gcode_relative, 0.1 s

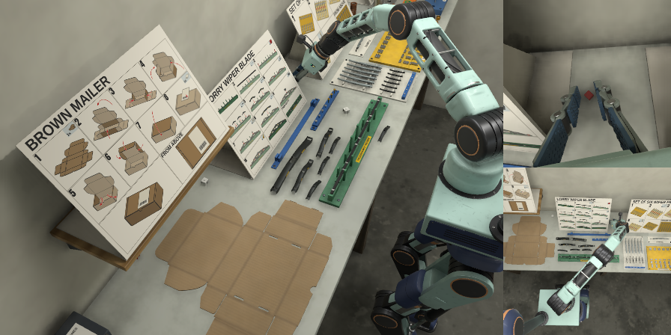R 691 -366 881, 60 15 -79, 23 -97 0, 27. Base. Camera 122 910 1926, 35 -58 -73, -89 -45 -7

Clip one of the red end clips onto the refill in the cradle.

G91 G1 X0.1 Y0.1 Z-1.9
